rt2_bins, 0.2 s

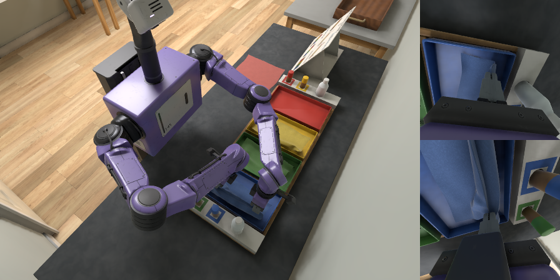R 368 -88 866, -24 -20 -95, 4 -98 19, 2. L 553 -90 867, -1 -21 -98, -1 -98 21, 2. Base. Camera 600 -436 1800, -33 45 -83, 83 56 -3

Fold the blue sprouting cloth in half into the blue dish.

0 127 125 122 128 128 128 255 128 125 121 128 128 128 255 128 128 128
